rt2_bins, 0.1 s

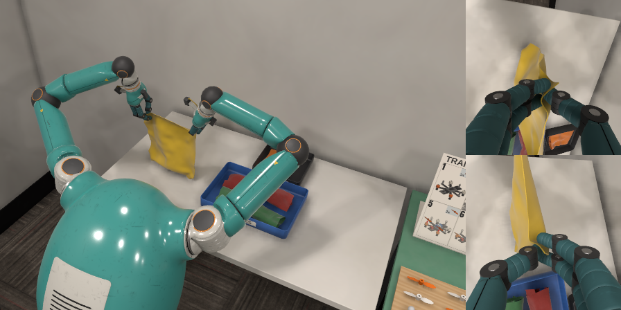R 491 20 222, 31 41 -86, 95 -14 28, 0, tips 0 -3 144, 12 1 147, -12 -1 146. L 484 220 223, 31 -10 -95, 95 3 31, 0, tips 0 7 146, 12 0 145, -12 -5 148. Base. Camera -632 -590 1163, 71 29 -64, 42 -91 5

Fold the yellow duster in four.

0 132 128 125 128 128 128 255 128 128 128 128 128 128 128 128 128 131 128 125 128 128 128 254 128 128 128 128 128 128 128 128 128 128 128 128
